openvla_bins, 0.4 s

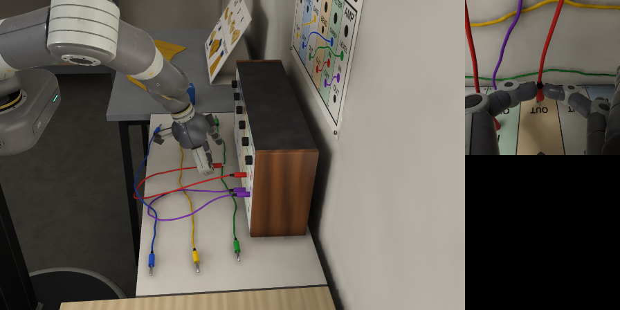R -62 26 1305, 34 71 61, -8 -63 77, 6, tips 0 -19 159, 30 109 170, 0 10 161, -30 96 175. Camera 835, 3 -82 -57

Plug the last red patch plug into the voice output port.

138 144 139 128 128 128 0 128 133 125 128 123 131 128 121 123 128 128 128
